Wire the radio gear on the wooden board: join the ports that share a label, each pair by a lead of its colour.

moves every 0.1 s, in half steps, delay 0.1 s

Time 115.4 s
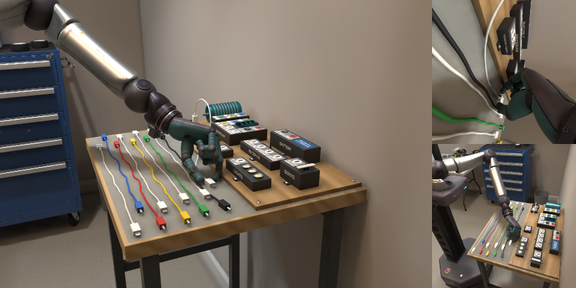C520 R495584448519568429597499525011t514529624i518565625m506544572r491539561l479538556e394499511

R500480502t502499501i496505501r499500502l500500502
R504464504t503500500i499500500r499501504l500501503
R504454508t502507499i501493499r499501502l500501501
R504462508t500503500i501494500r500501502l500500501
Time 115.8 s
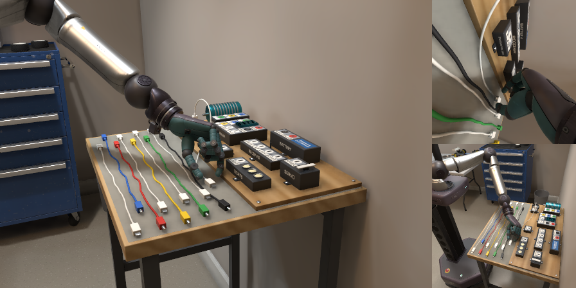C520 R496581449519568429597500526012t515528624i515568625m506544574r490540565l479539559e395496511

R504476506t500506499i501494499m500500499r500501500
Rt500498500i500499500m500500501r500500501
Rm500500501
Rt500497501
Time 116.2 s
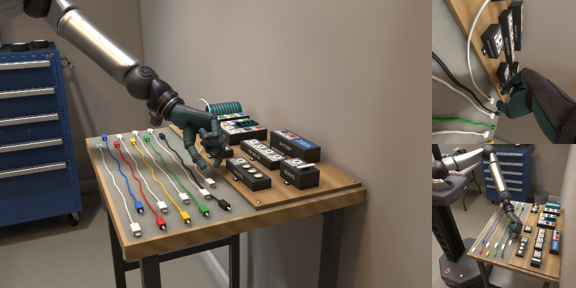C520 R497577450519568429597500526006t515532624i516562625m506544574r490540566l479539560e395492510

hold
R498500498500498500500
R494500494500486500500
R488498493500474500500
R483498489500466500500e523456487
